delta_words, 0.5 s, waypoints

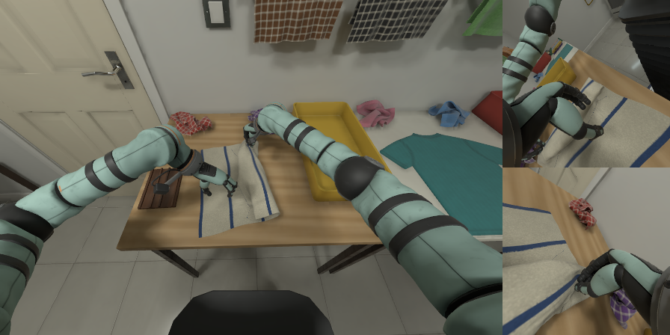R -3 504 525, -1 100 0, -58 -1 82, 1, tips 13 30 105, 17 41 102, 3 46 104. L -89 444 264, 1 100 0, -100 1 -1, 44, tips 12 -11 104, 18 -67 106, 3 -67 105. Base. Head 0 43. Camera 544, 0 78 63, 100 0 0

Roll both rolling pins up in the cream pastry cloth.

R left 20 down 12 away 6 tipaway 0 open 11t500500500i501520506m500504502 L down 2 away 1 tipright 1 open 1t500500500i500501500m500500500 B500500500
